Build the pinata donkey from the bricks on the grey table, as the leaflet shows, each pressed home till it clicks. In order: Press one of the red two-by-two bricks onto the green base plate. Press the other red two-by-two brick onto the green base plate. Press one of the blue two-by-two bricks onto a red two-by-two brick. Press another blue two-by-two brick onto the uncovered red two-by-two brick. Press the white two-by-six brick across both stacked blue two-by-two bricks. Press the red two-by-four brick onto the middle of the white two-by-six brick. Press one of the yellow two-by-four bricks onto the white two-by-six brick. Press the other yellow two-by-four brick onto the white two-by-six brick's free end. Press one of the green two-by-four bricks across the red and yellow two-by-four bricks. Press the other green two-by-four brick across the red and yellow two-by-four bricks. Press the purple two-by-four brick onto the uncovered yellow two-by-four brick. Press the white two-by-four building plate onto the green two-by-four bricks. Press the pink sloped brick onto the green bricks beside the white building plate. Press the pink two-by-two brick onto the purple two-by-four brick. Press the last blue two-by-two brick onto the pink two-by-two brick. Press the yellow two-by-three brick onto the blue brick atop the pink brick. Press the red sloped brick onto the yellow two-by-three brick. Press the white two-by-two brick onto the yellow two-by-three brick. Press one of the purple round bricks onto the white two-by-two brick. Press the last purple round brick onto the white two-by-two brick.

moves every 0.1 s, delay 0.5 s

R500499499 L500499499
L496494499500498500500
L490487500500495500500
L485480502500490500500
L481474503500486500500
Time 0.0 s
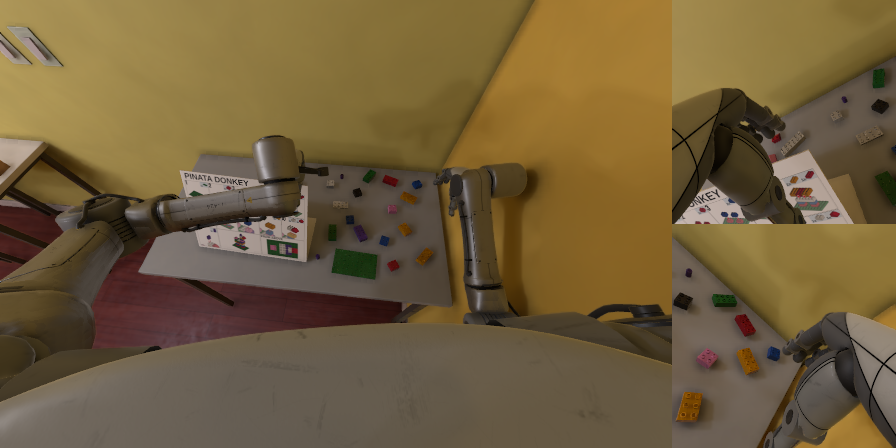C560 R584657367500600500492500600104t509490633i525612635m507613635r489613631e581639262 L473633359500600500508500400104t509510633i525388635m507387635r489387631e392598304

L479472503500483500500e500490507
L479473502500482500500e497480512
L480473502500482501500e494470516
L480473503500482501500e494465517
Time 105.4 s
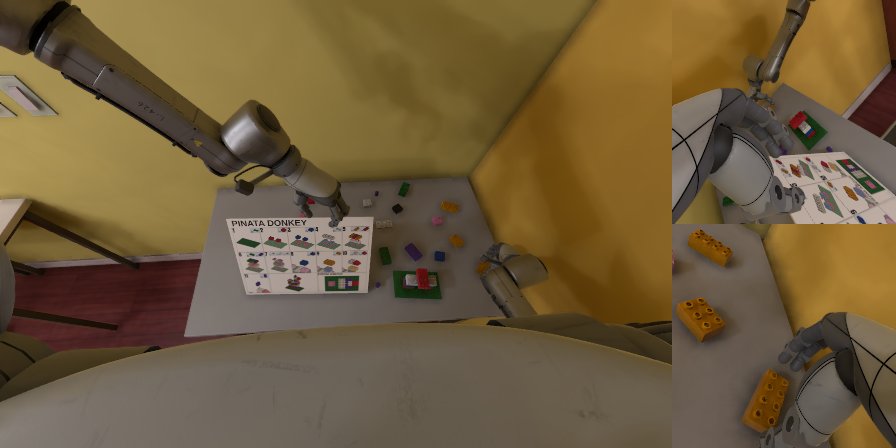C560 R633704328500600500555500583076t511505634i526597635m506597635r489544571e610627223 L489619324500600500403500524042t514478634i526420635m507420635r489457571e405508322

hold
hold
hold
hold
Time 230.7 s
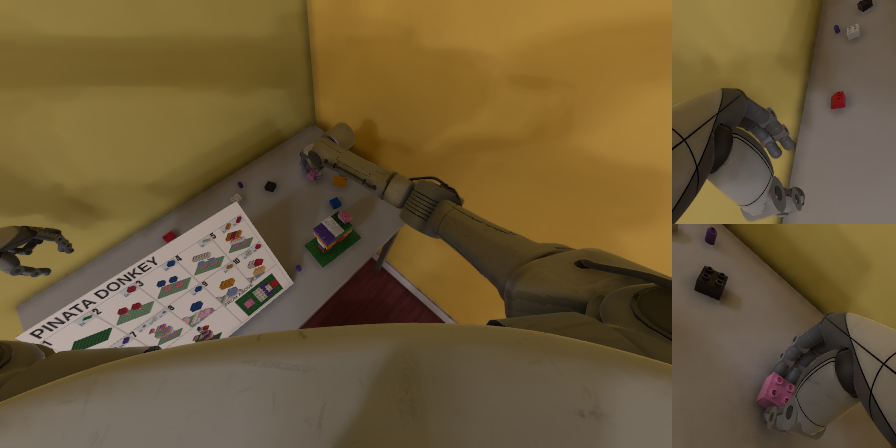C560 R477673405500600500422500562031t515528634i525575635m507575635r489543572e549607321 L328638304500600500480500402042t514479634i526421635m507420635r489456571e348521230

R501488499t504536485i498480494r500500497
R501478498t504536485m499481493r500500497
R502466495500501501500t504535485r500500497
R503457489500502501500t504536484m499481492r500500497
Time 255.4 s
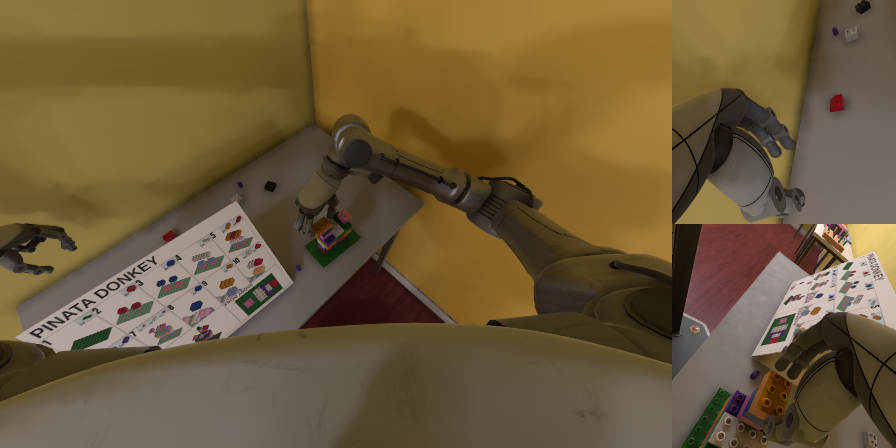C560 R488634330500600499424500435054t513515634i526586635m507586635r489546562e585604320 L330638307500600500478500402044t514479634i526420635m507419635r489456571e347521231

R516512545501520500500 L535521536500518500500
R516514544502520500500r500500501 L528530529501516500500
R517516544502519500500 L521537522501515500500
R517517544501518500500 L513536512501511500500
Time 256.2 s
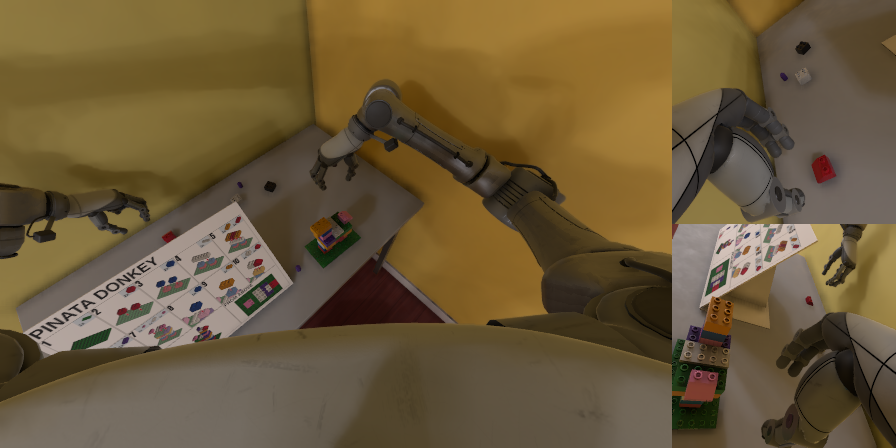C560 R499631363500600499403500477058t513514634i526588635m507588635r490544571e591598321 L356650337500600500437500422044t514479634i526420635m507419635r489456571e345538255

L501498498
hold
R500500499
L501500499
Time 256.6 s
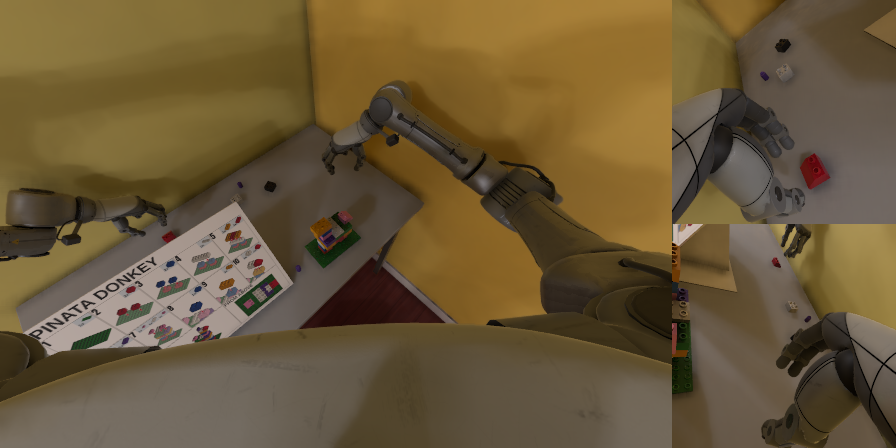C560 R505638380500600499400500498058t513514634i526588635m507588635r490544571e590598321 L359660339500600500430500428044t514479634i526420635m507419635r489456571e347548263

L505502499
L509505499
L510510498
L509515498
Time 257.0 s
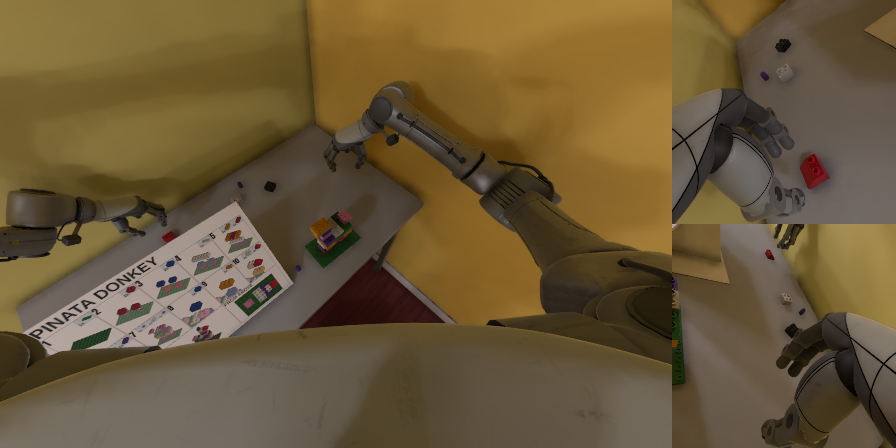C560 R506639382500600500400500500058t513514634i526588635m507588635r490544571e590598321 L359660339500600500431500428044t514479634i526420635m507419635r489456571e347548263

L507518499
L504518499
L502515499
L501510499
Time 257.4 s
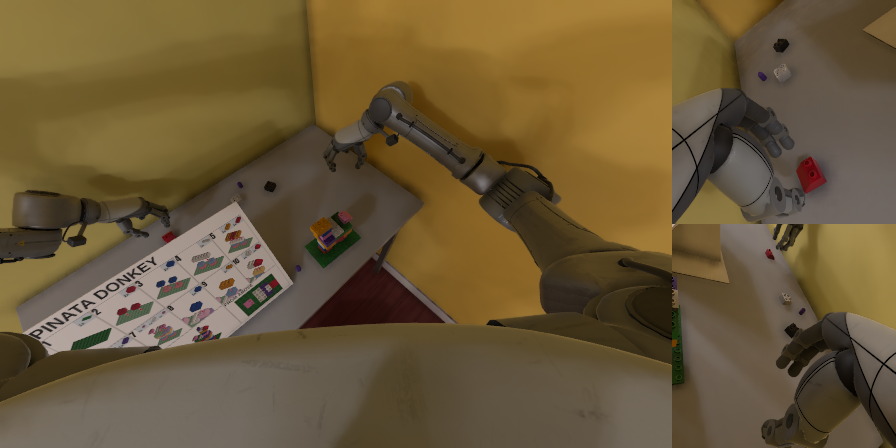C560 R506639382500600500400500500058t513514634i526588635m507588635r490544571e589598321 L361662339500600500431500428044t514479634i526420635m507419635r489456571e347549263

L501504499
L501500499
hold
hold
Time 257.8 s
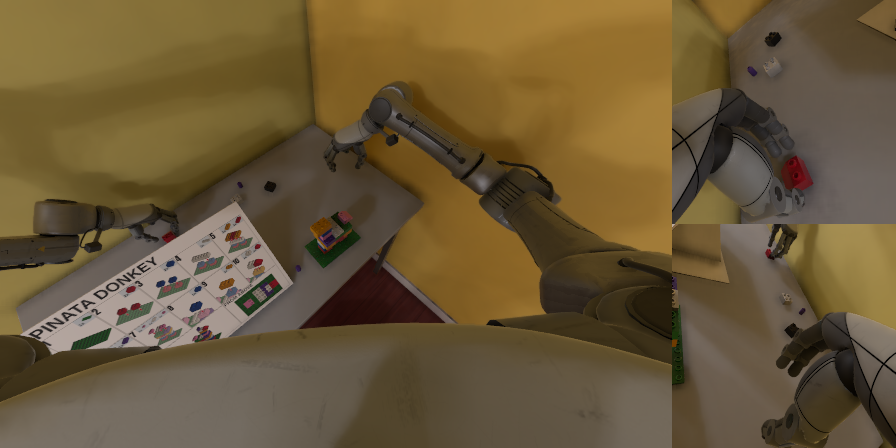C560 R506639382500600500400500500058t513514634i526588635m507588635r490544571e589599321 L363670339500600499430500428044t514479634i526420635m507419635r489456571e348555264

L501500499t500497500i500504500m500503500
L501502500t501493500i500507500m500506500
Lt502490501i500510500m500509501
L500498499t502490501i500506500m500510501
Lt501497500i500506500m500505500
L501498499t501493498i499505499m500503498
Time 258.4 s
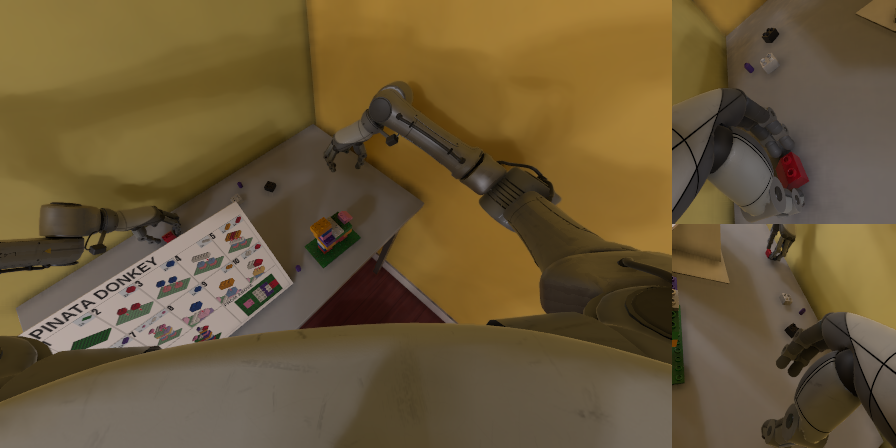C560 R506639382500600500400500500058t513514634i526588635m507588635r490544571e589599321 L363672339500600500431500428044t514479634i526420635m507419635r489456571e348558265

Lt502478493i498511497m499509496r500500497
Lt504464486i497516494m499515493
L501497499t505461484i497519493m499517493r500500497
L501489499t504461484i497521493m499519492r500500497
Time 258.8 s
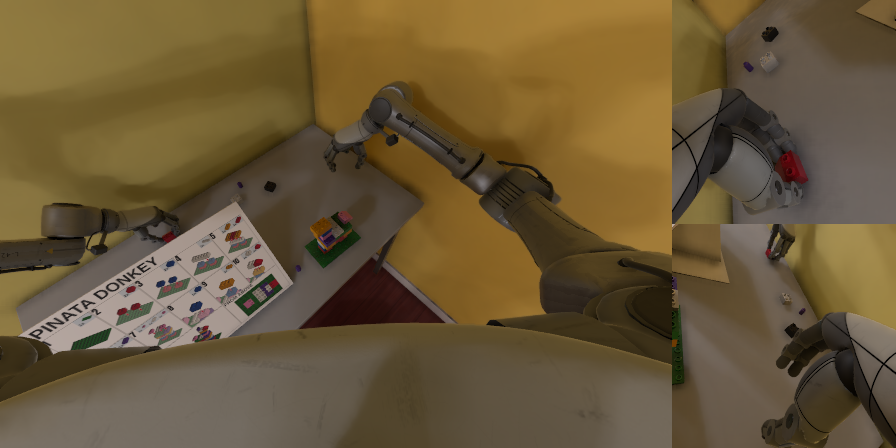C560 R506639382500600500400500500058t513514634i526588635m507588635r490544571e589599321 L363673339500600500431500428029t515472635i526427636m507427636r489456571e348558265

L502478500t504462484r500500497
L511469505500497500500t504462484r500500497
L522465512500494500500t504463484r500500497
L533467518500491500500t504464485i497520493m500517493r500499497
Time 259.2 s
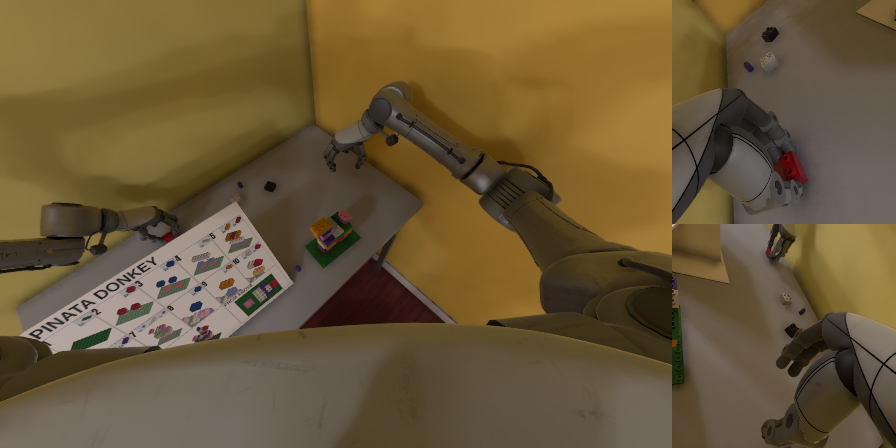C560 R506639382500600500400500500058t513514634i526588635m507588635r490544571e589599321 L363673339500600500431500428026t515471634i526429636m507428635r489456569e348558265

L539471521500489500500t503466486i498519493r500499497
L543475521500487499500t503467487m499516493r500499497
R501499499 L545476520500486499500t503468488i498518494r500499498
L546478518500485500500t503468488m499516494
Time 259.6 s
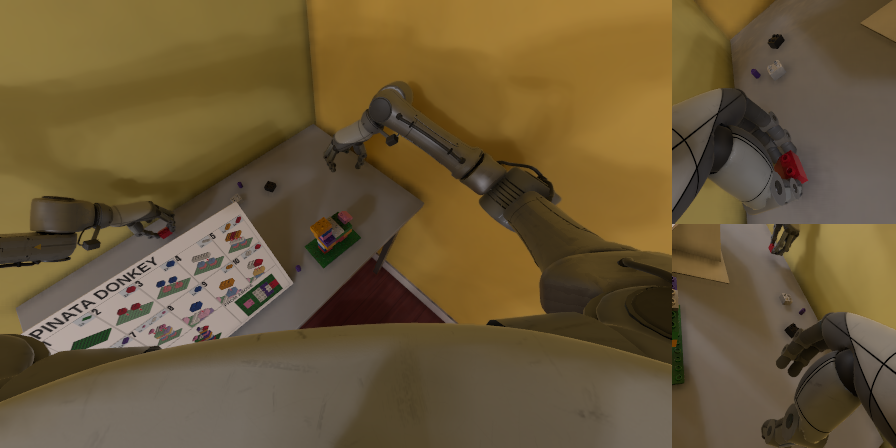C560 R506639382500600500400500500058t513514634i526588635m507588635r490544571e590599321 L364665340500600500432500427025t515470634i526429636m506429635r489456566e347552264

L548478517501485500500t503468488r499498499
L549479515501484500500t503468488
L550481513500483500500t503468488
L550481511500482500500t503468489m498515494
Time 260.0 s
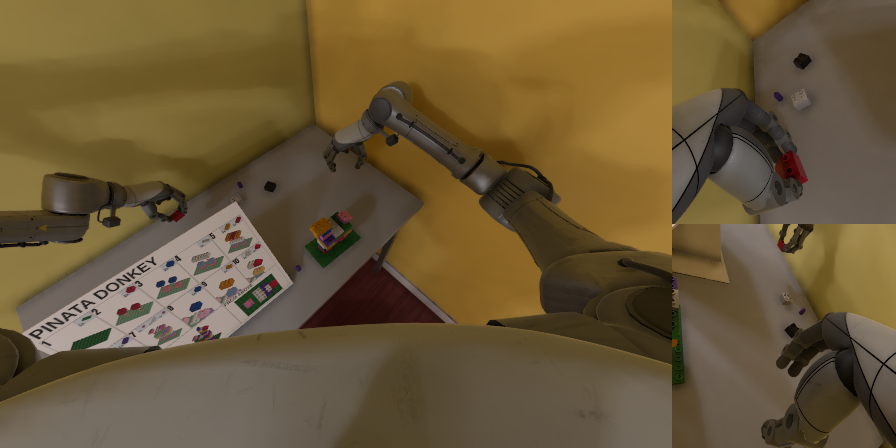C560 R506639382500600500400500500058t513514634i526588635m507588635r490544571e589599321 L380653349500600500444500417025t515470634i526429636m507428635r489455562e348543267

L551482508500482501500t502469489i497517495
L551483505500482501500t502469489
L551483502500482500500t502469489i497516495
L551484499501482500500t502470489
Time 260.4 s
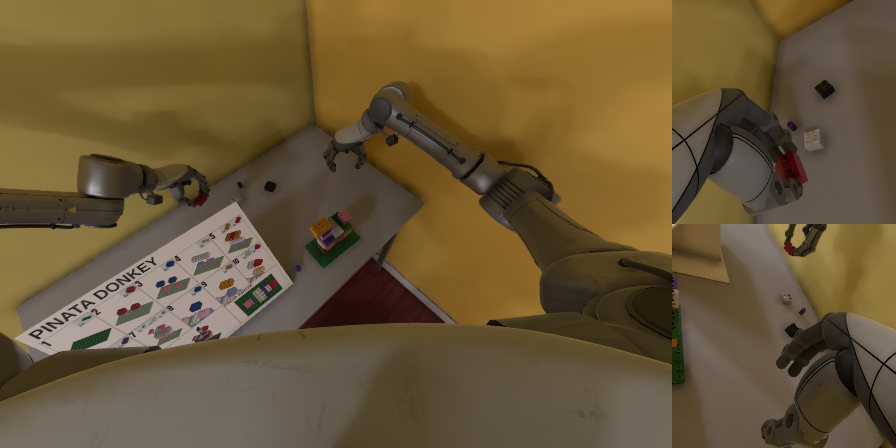C560 R506639382500600500400500500058t513514634i526588635m507588635r490544571e589599321 L399644357500600500465500406025t515470634i526429636m508428635r489453560e352538276

L552485496500482501500t502470489m500514494e532508542
L552486492500482501500t502470489i498517494e538506544
L552486488500483501500t502468488i498518494m500515494e542505543
L550488483500483501500t502468488e545507541
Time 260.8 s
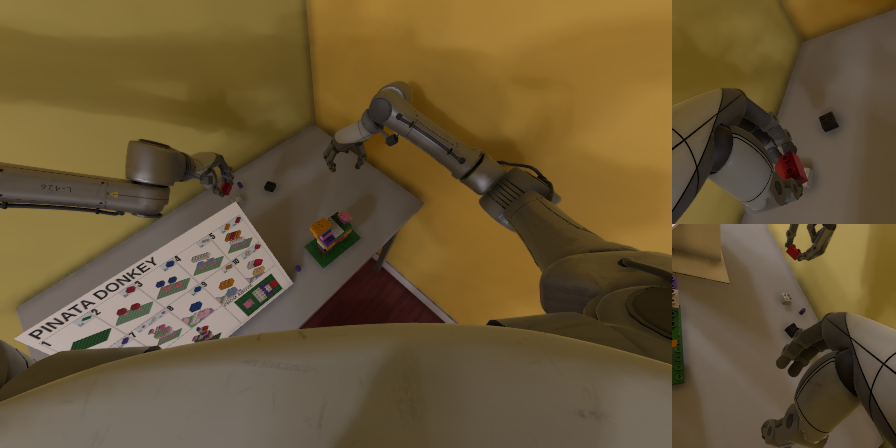C560 R506639382500600500400500500058t513514634i526588635m507588635r490544571e589598321 L421637361500600500491500400026t515471634i526429636m506429635r488453560e358539289

L549490478500483501500t502467488e549510539
L547492473500483500500t502467488e552512535
L545493469500484500500t502467488e552514530
L542496465500485500500t502468488e553515526
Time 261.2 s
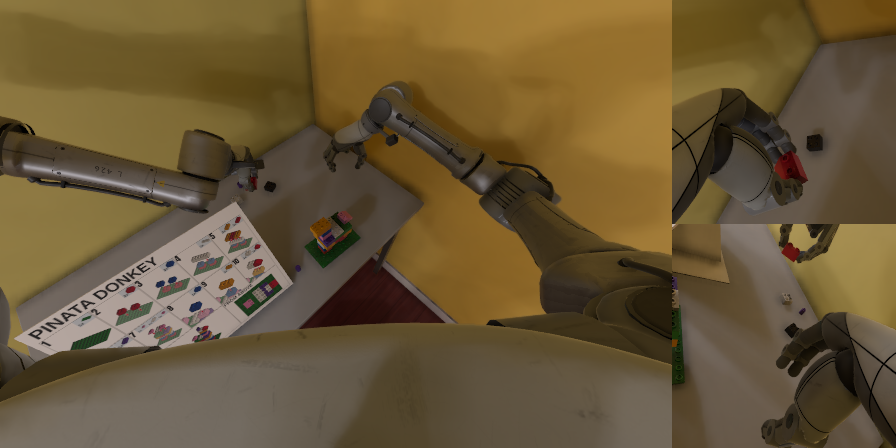C560 R506639382500600500400500500058t513514634i526588635m507588635r490544571e589598321 L442630359501600500518500402026t515470634i525429636m507429635r488453560e371542305

L538500461499486500500t502468488e552519521
L533502460499488500500t502468488i498517494e551512517
L528506460499489500500t502468488e553498515
L519511468499492501500t502468488e545493511
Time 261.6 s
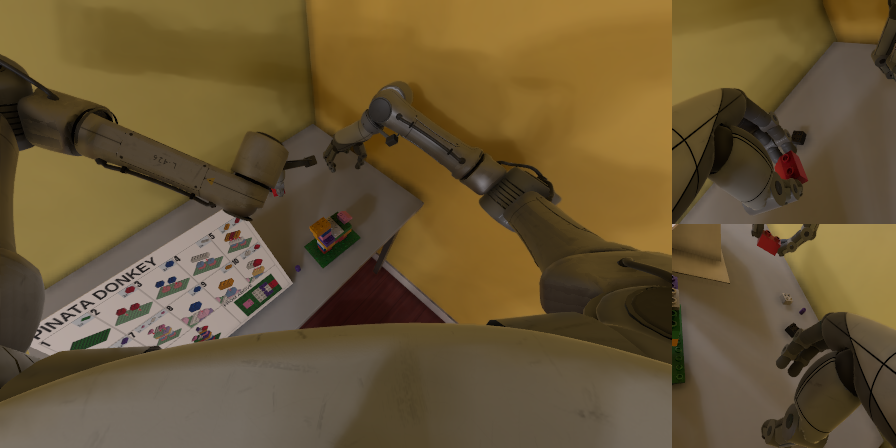C560 R505639382500600500400500500058t513514634i526588635m507588635r490544571e589599321 L462626351500600501542500409025t515470634i526429636m507429635r488453560e390545321

L511513478499494501500t502468488e527500506
L504509489t502468488
L500503496t502468488
Lt502468488
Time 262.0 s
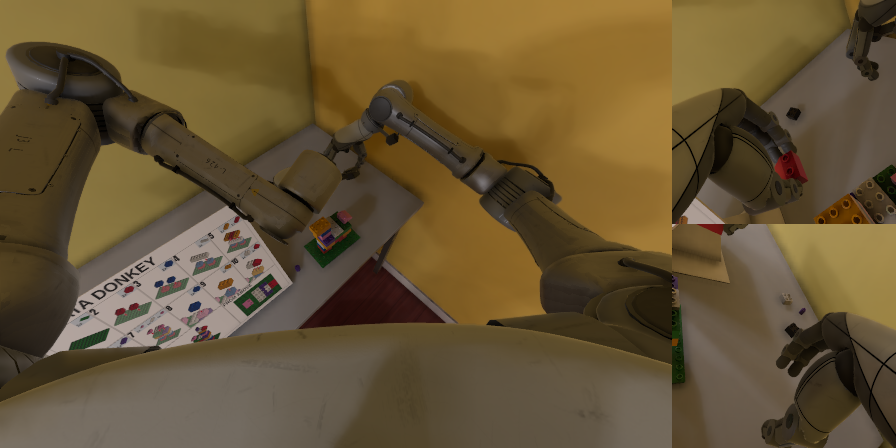C560 R505639382500600500400500500058t513514634i526588635m507588635r490544571e589598321 L478625335501600501560500420025t515471634i526429636m507429635r488453560e411551330

Lt502468488
Lt502468488
Lt502468488
L499500499t502468488
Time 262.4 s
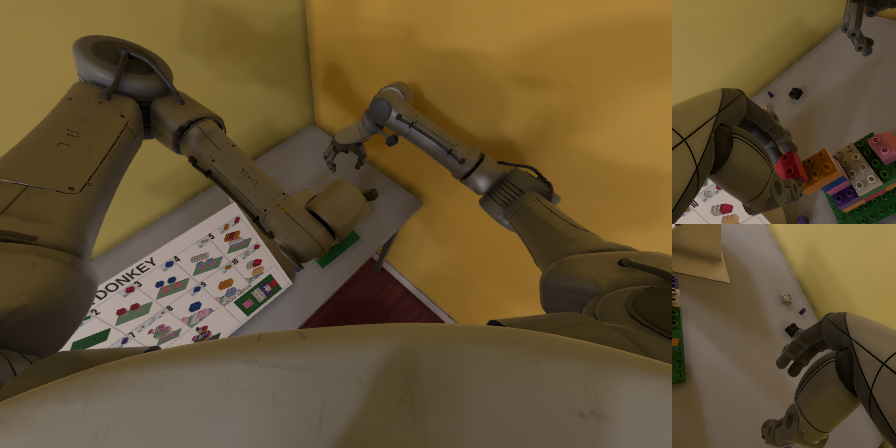C560 R505640382500600500400500500058t513514634i526588635m507588635r490544571e588599321 L484630326500600501567501426025t515471634i527429636m507429635r488453560e424551334

Lt502468488
Lt502468488
Lt502468488
Lt502468488
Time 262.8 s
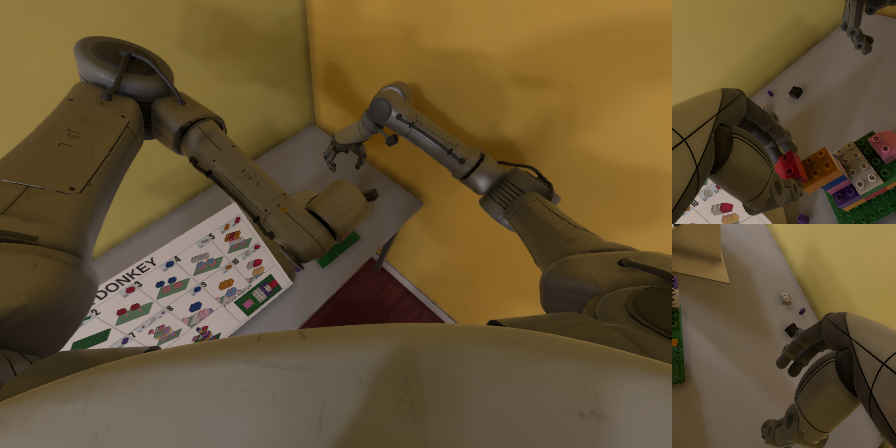C560 R505639382500600500400500500058t513514634i526588635m507588635r490544571e589599321 L484630326500600500567500426025t515471634i527429636m507429635r488453560e425551334

Lt502468488
Lt502468488e496505499
Lt502468488e493515497
Lt502468488
Lt502468488
Lt502468488
Lt502468488
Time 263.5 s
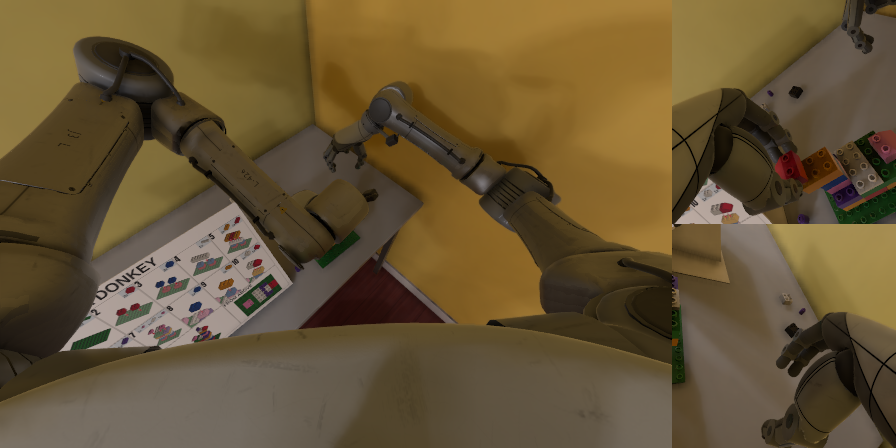C560 R505639382500600500400500500058t513514634i526588635m507588635r490544571e589599321 L484630326500600500567500426025t515471634i527429636m507429635r488453560e424551334

Lt502468488
Lt502468488
Lt502468488
L499502498501499499500t502468488
L499505498501499498500t502468488e499499500
L499505498t502468488e501494501
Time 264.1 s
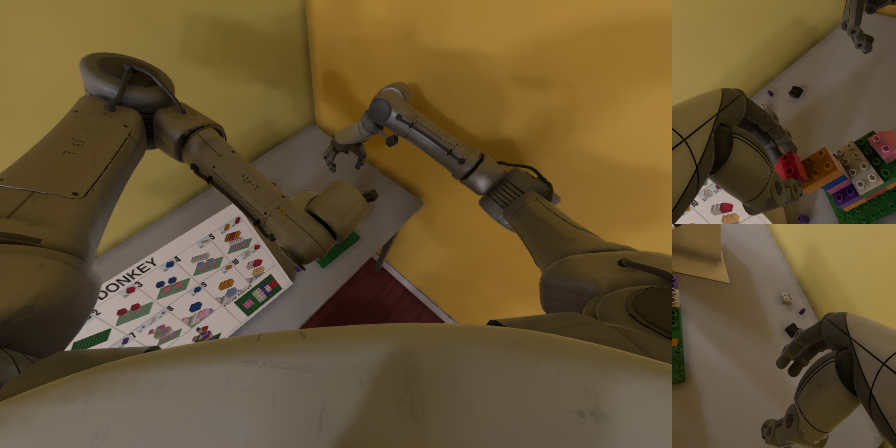C560 R505640382500600500400500500058t513514634i526588635m507588635r490544571e589599321 L484630326500600500567500426025t515471634i527429636m507429635r488453560e423555333

L500504499t502468488e504494501
Lt502468488
Lt502468488
L499500499t502467488
Lt502467488
Lt502467488
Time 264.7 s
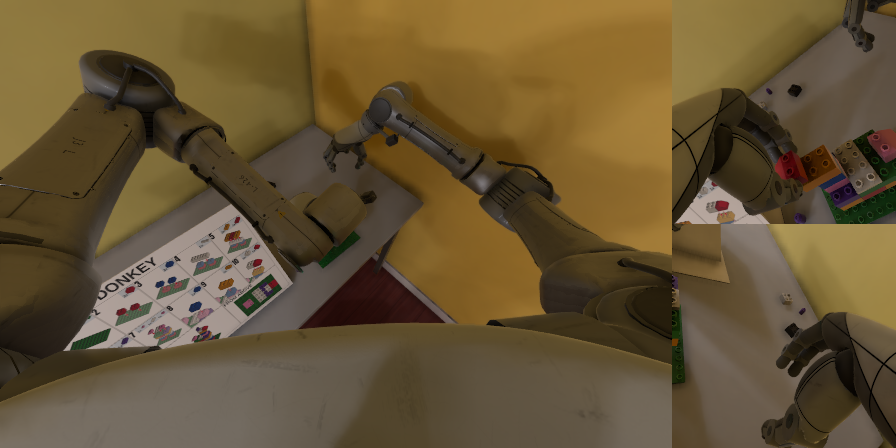C560 R505639382500600500400500500058t513514634i526588635m507588635r490544571e589599321 L484632325501600501568500426025t515471634i527429636m507429635r488453560e423554333

L500502499t502468488
L500504500t502468488
L500505500t502468488
L500504500t502467488
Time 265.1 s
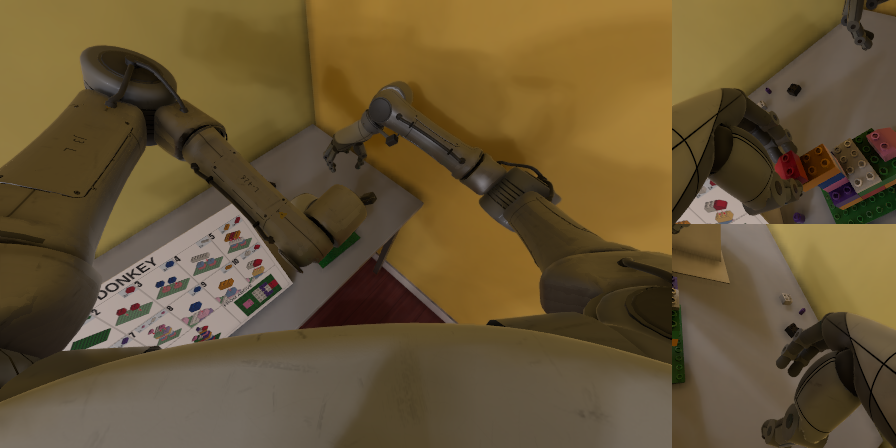C560 R505639382500600500400500500058t513514634i526588635m507588635r490544571e589599321 L484632325501600501568500426025t515471634i527429635m507429635r488453560e424554333

L500504500t502466487i497518494
L500504500500499500500t502466487m499516493
Lt502466487
Lt502466487m499516494
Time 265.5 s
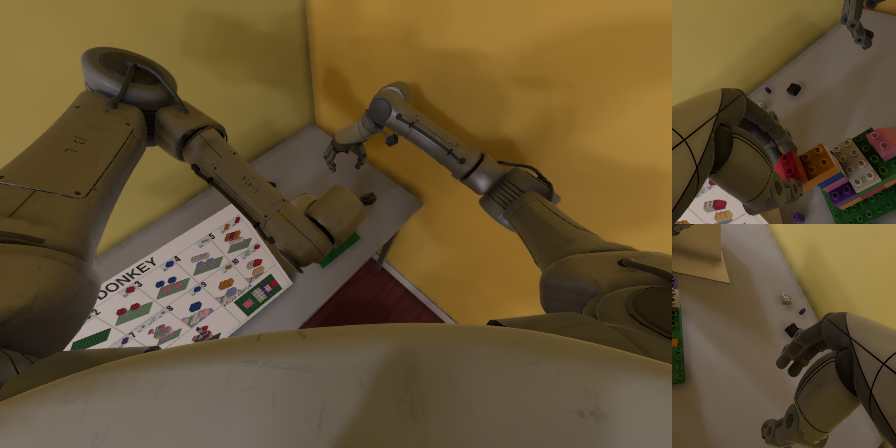C560 R505639382500600500400500500058t513514634i526588635m507588635r490544571e589599321 L484633325501600501568500426025t515471634i527429635m507429635r488453560e424554333

Lt501472490i498514495m499513495
L500501499t500489498i499505499m499505499
L500499498t500501500i500499500m500499500
L500499498
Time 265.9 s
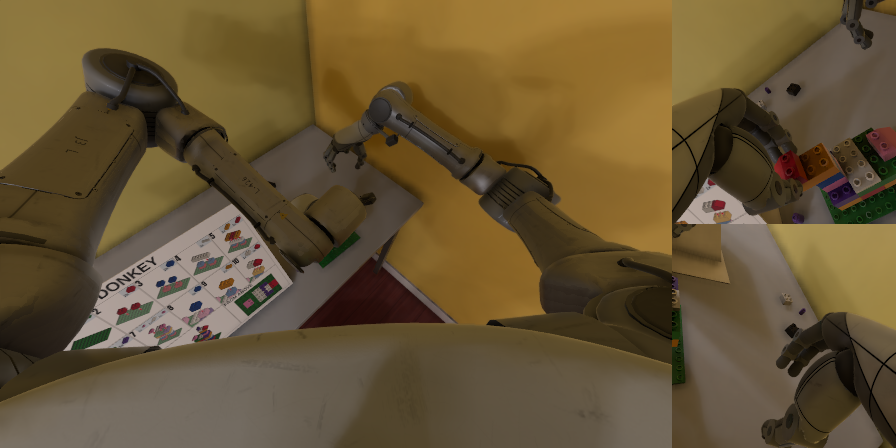C560 R505639383500600500400500500058t513514634i526588635m507588635r490544571e589599321 L484633326501600501568500427025t515471634i526430635m507429635r488453560e424555334

L500499498i500499500
Lt500500499m500499500
L500498498t500502500i500498500m500498500
R501499500 L500489499t499506500i500493500m500494500r500501503
R501499502 L500479502500501500500t499507500i499491500m500492500r500501505
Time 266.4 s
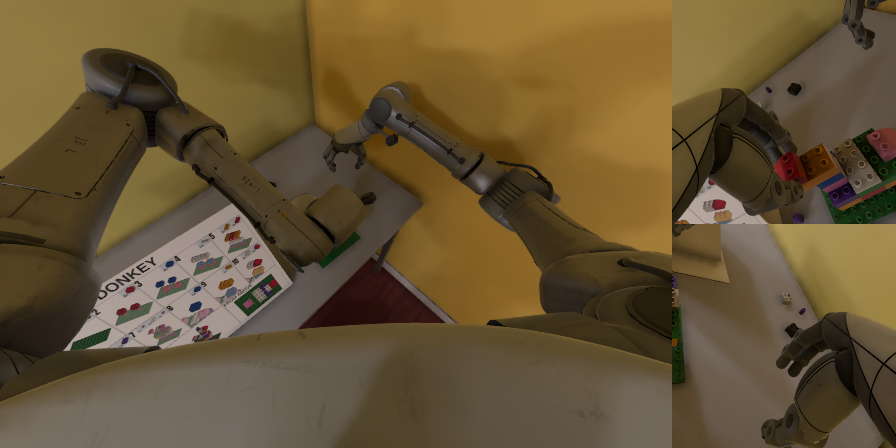C560 R505639382500600500400500500058t513514634i526588635m507588635r490544571e589599321 L484633325501600501568500427029t515473634i526428636m507427635r488453560e424554333

R501499501 L505479517500506500500t499505500i499494500m500494500r500501506
L510484534500511500500t500502500m499498500r501501506e493476500
L503492546500514500500r501501505e483477498
L492499550500517500500t500499500r501502504e472481494
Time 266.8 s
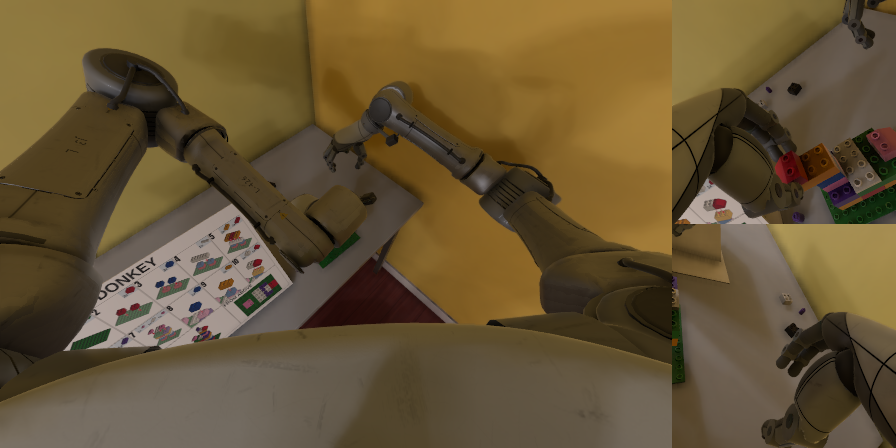C560 R505639382500600500400500500058t513514634i526588635m507588635r490544571e589599321 L484633325501600501568500427032t515474634i527426636m507425635r488453560e424554333

L479502548501518500500e462487490
L469503543501519499500r500501502e454490485
L462505534501519499500e448492481
L459504528501520499500e449493477
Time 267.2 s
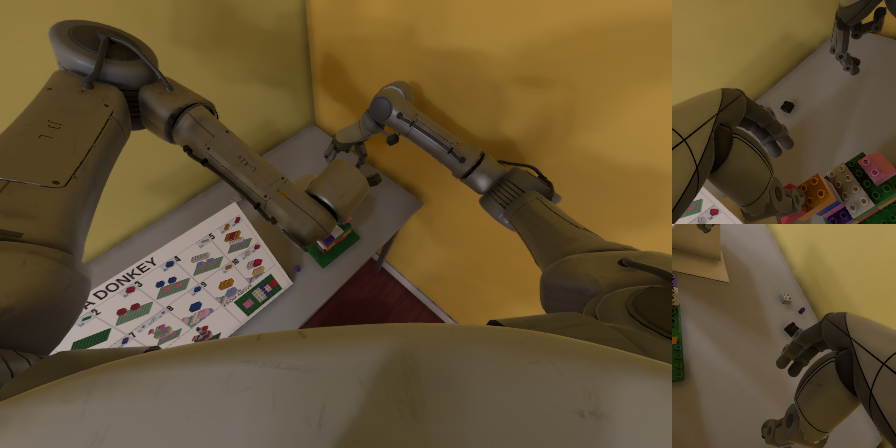C560 R506640383500600500400500500058t513514634i526588635m507588635r490544571e589598321 L487625335501600500560500420045t514480634i526419636m507419635r489455567e422547333

L458504524501520500500e452492476
L457505520500519500500
L456506516500519500500
L456507514501519499500
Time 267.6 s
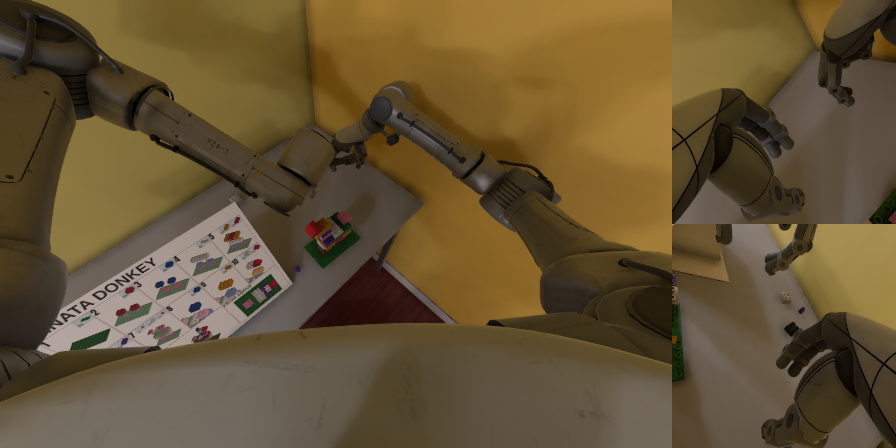C560 R506639383500600500400500500058t513514634i526588635m507588635r490544571e589598321 L478626355501600500537500407044t514479634i526419636m507419635r490457571e408539330

L456507513501519499500e465496471
L455508511500519500500
L455509509500520500500
L455511508500519500500
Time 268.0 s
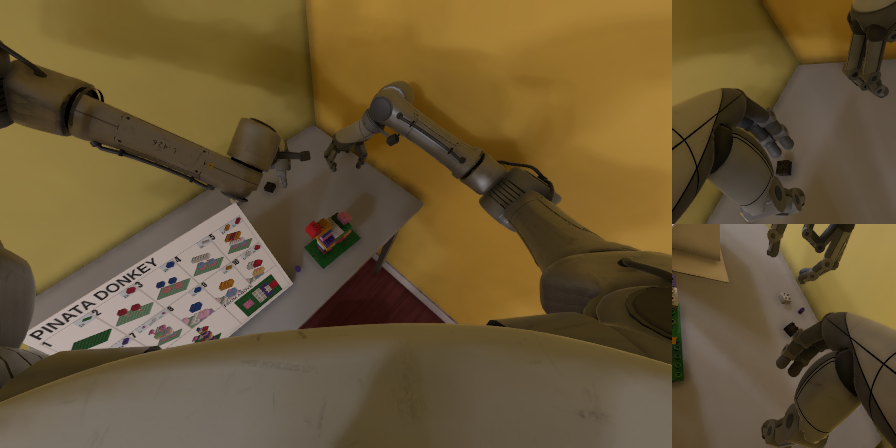C560 R506640383500600500400500500058t513514634i526588635m507588635r490544571e589598321 L460629365500600499509499400044t514479634i526419636m507419635r490457571e388536320

L454514507500519500500
L453517506500519500500
L453522505501519500500
L455528504501518500500
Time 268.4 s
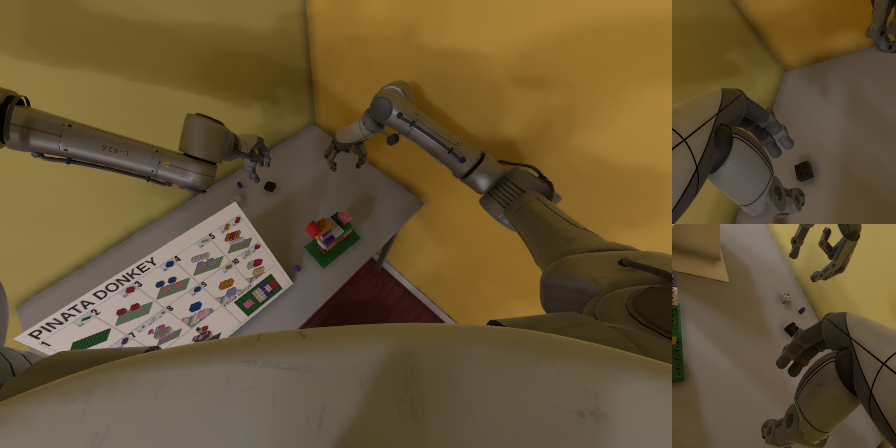C560 R506639383500600500400500500058t513514634i526588635m507588635r490544571e589598321 L442632370500600500481500402044t514479634i526419636m507419635r489457571e373534307

L463535502500517500500
L471540501500515500500
L483536500500511500500
L493528499500507500500
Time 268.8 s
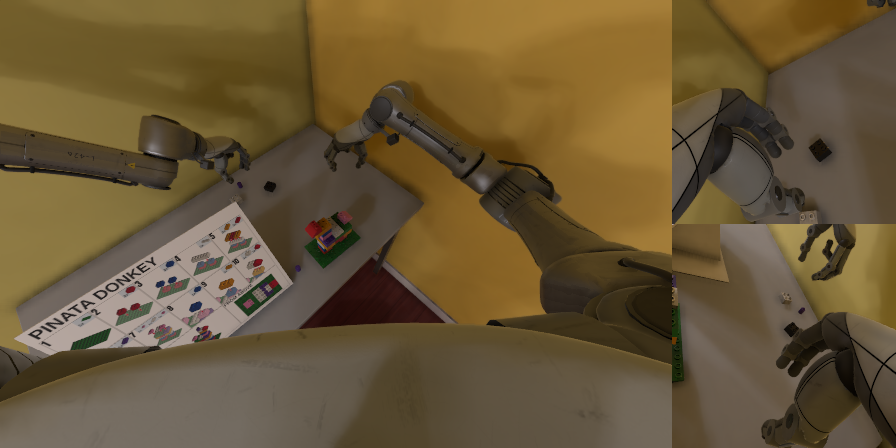C560 R506639383500600500400500500058t513514634i526588635m507588635r490544571e589598321 L422638374500600500453500411044t514479634i526419636m507419635r490457571e365534299

L499515498500504500500
hold
L501499499
hold
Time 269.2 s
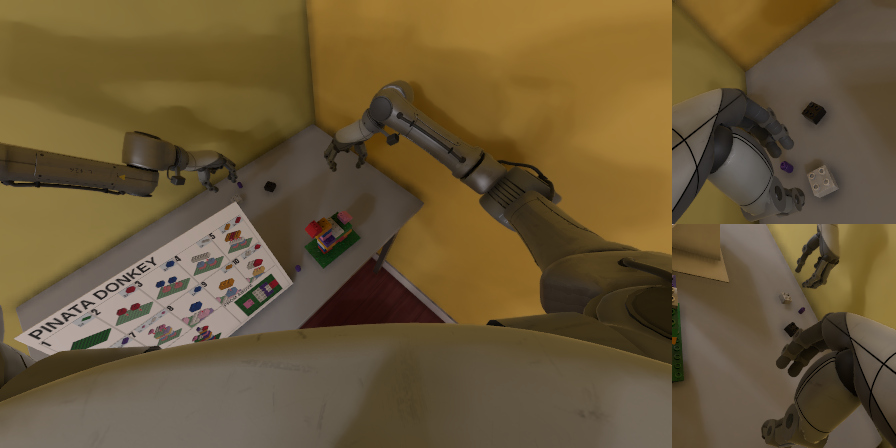C560 R506639383500600500400500500058t513514634i526588635m507588635r490544571e589598321 L407654375500600500434500425044t514479634i526419636m507419635r490457571e364543298

hold
L504501499
L508505499
L510510499
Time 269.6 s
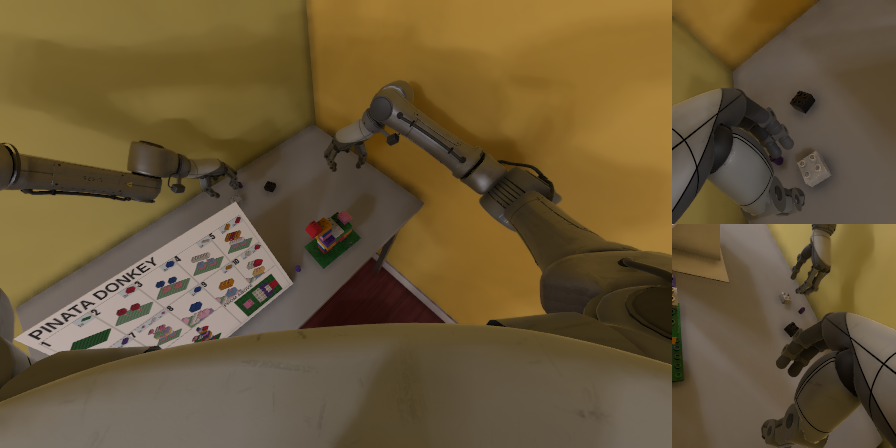C560 R506639383500600500400500500058t513514634i526588635m507588635r490544571e589598321 L406660375500600500430500429044t514479634i526419636m507419635r490457571e365549299

L510514499
L507517499
L504518499
L502516498
L501511499
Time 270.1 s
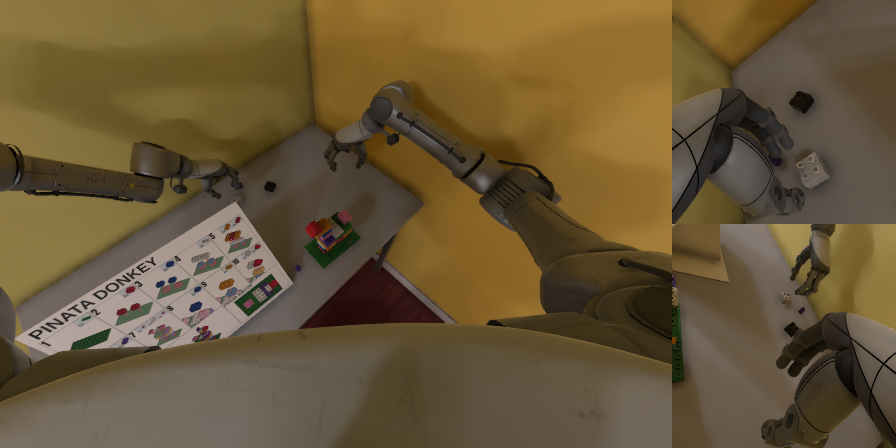C560 R506639383500600500400500500058t513514634i526588635m507588635r490544571e589598321 L407661375500600500430500429044t514479634i526419636m507419635r489457571e366551299

L501505499
hold
hold
hold
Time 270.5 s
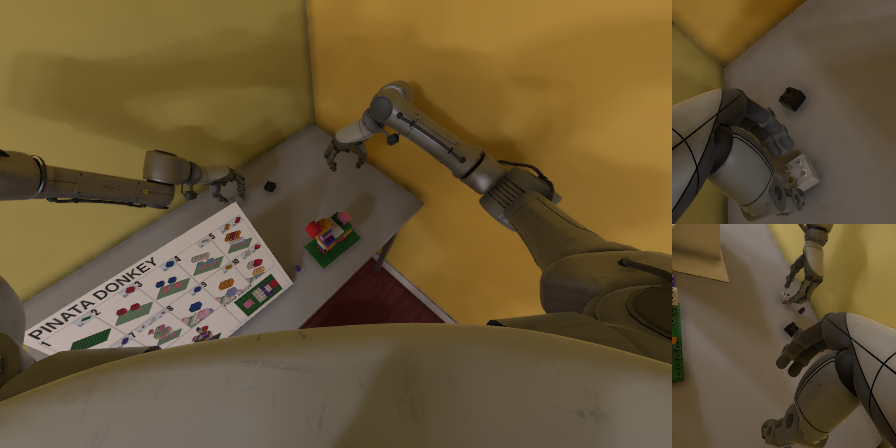C560 R506639383500600500400500500058t513514634i526588635m507588635r490544571e589598321 L410669375500600499430500429044t514479634i526419636m507419635r490457571e367557300

hold
hold
L502498499
hold
hold
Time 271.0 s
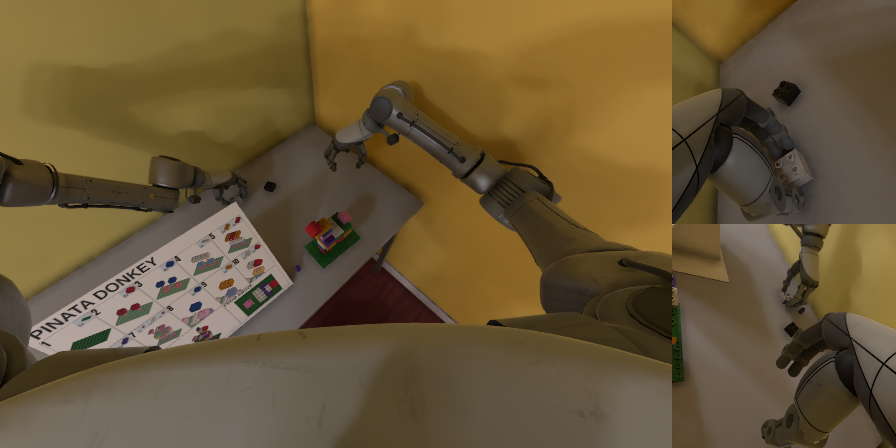C560 R506639383500600500400500500058t513514634i526588635m507588635r490544571e589598321 L410672375500600500430500429044t514479634i526419636m507419635r490457571e368561300

hold
L500500499t500497500i500504500m500503500
Lt501494500i500507500m500507500
L501500499t501491500i500510500m500510500
L501500499t502490500i500506500m500510500
Lt501497500i500506500m500505500
Lt500494499i499504499m500503499
Lt502479493i498511496m500510495r500500497
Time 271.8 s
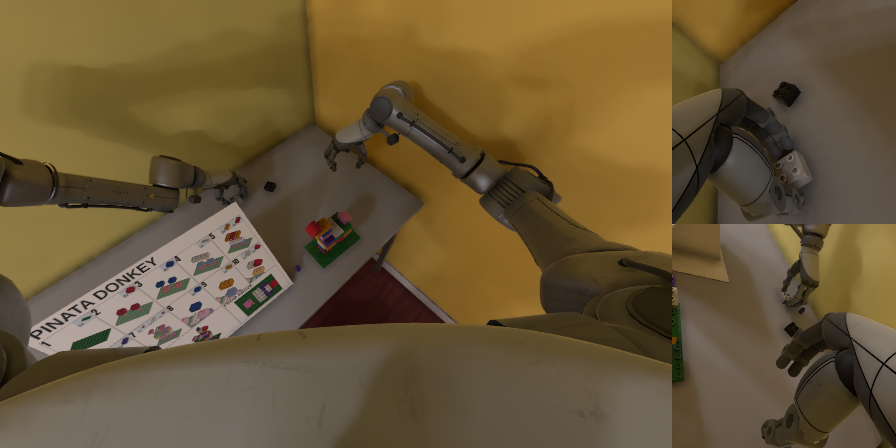C560 R506639383500600500400500500058t513514634i526588635m507588635r490544571e589598321 L410672375500600500430500429042t514479634i526420636m507420635r490457571e368561300

Lt504465486i498517493m499516492
Lt504462484i498519493m499517492r500500497
Lt504463484i498520493m499518492r500500497
L501493498t504463485i497520494r500500497
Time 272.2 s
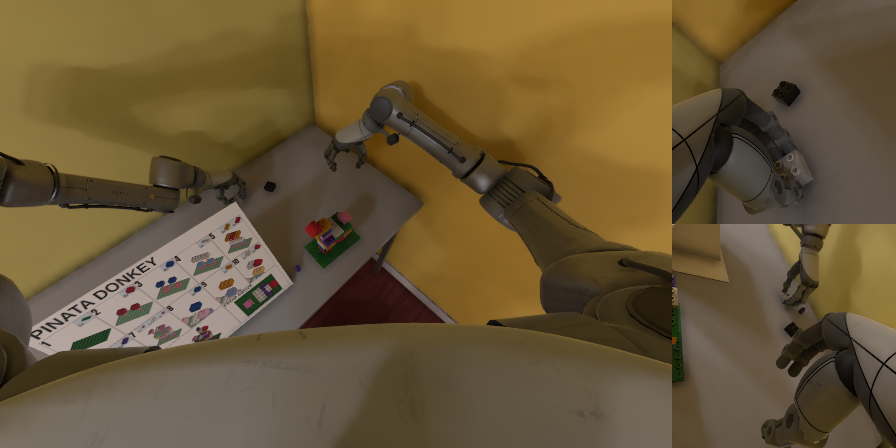C560 R506639383500600500400500500058t513514634i526588635m507588635r490544571e589598321 L410672375500600500430500429029t515473635i526428636m507428636r490457571e368561300

L501483498t504463485r500500497
L503470498500503500500t504463484r500500497
L506458497500508500500t504463484r500499497
L512452494500513500500t504464485r500499497
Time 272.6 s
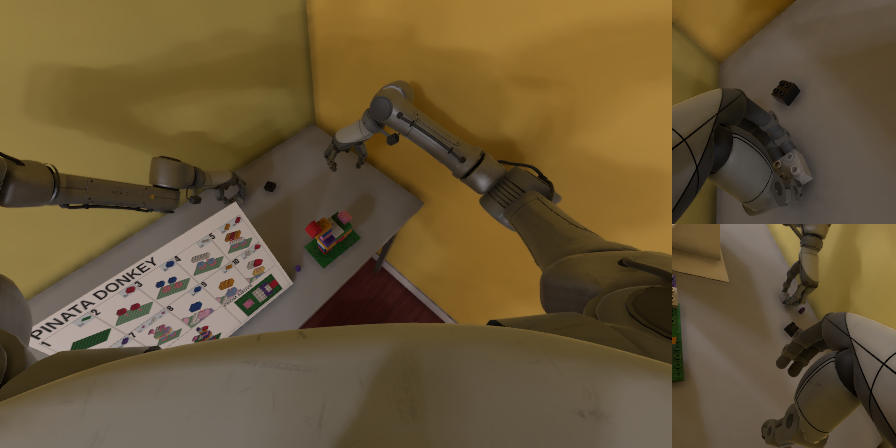C560 R506639383500600500400500500058t513514634i526588635m507588635r490544571e589598321 L410672375500600500430500429025t515470634i526429635m506429635r490457568e368561300

L518452489500517500500t503465486i498519493e506458507
L524457485499519500500t503465486m500517493r500499498
L527464483499519500500t503466486
L530468483499519500500t503466486i497518494m499517493r499499499
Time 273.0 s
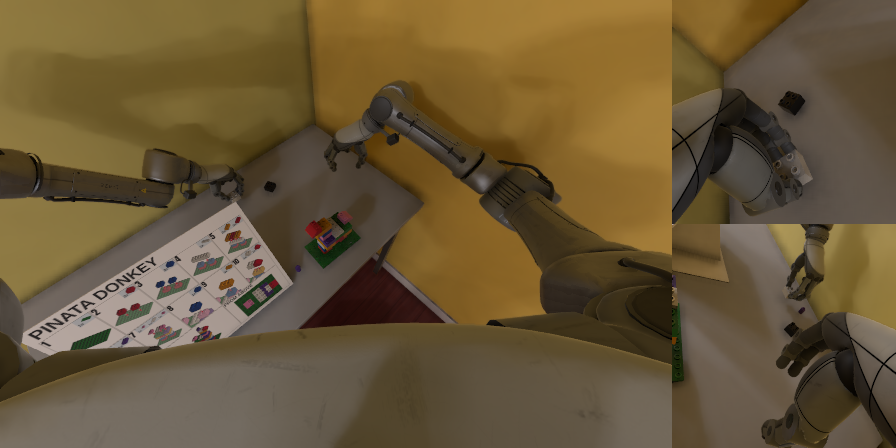C560 R506639383500600500400500500058t513514634i526588635m507588635r490544571e589598321 L411664374500600500428500431025t515470634i525429636m506429635r490456564e367555300

L530473483499519500500t503466487r499498499
L531476483499519500500t503466487
L531479482499519500500t503466487e511488509
L531481482499519500500t503466487e509494508
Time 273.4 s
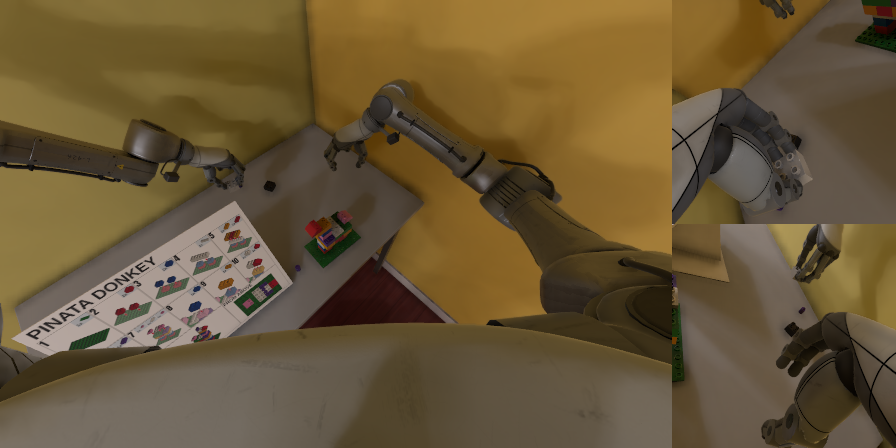C560 R506639383500600500400500500058t513514634i526588635m507588635r490544571e589598321 L419644370500600501413500450025t515471634i526429635m507429635r489455561e368537302

L531483481499519500500t503466487e511496510
L532484481499519500500t503466487e512499511
L532485482499519500500t503466487e514497512
L532486482499519500500t503466487e517496514
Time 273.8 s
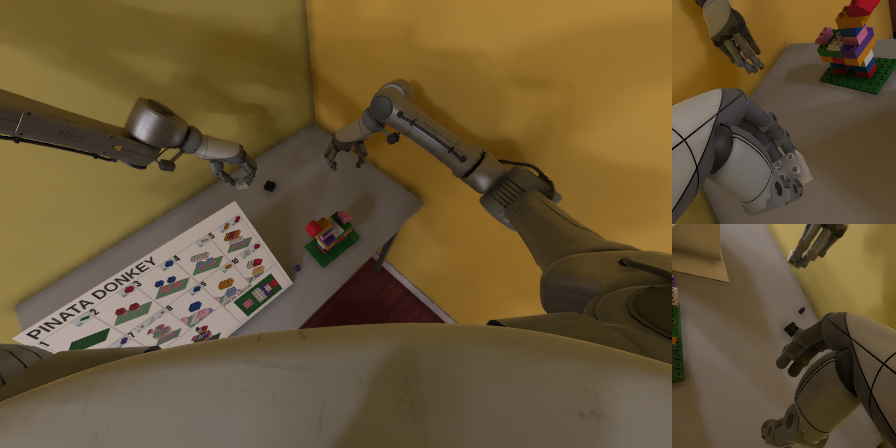C560 R506639383500600500400500500058t513514634i526588635m507588635r490544571e589598321 L431634363500600501403500476025t515471634i525429635m506429635r489453560e372526305

L533487481500519500500t503466487e520494515
L533488480500519500500t503466487
L534488481499518500500t503466487
L535489480499519500500t503466487
